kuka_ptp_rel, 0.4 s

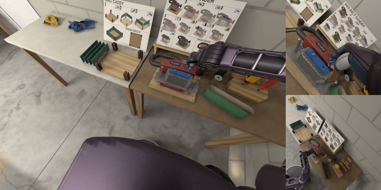R joints 99 38 -111 110 48 -58 80, 547 -78 222, 8 2 -100, 98 16 9, 3, tips 13 31 104, 20 47 105, 5 47 105, -8 34 53, -18 33 47. Torso joints 725. Base. Head 19 61. Camera 113 19 628, 45 15 -88, 32 -95 0

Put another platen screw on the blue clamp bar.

PTP_REL {A1 -2.00, A2 -0.09, A3 -0.27, A4 -0.80, A5 -2.12, A6 0.96, A7 0.43}
GRIP(0.2)
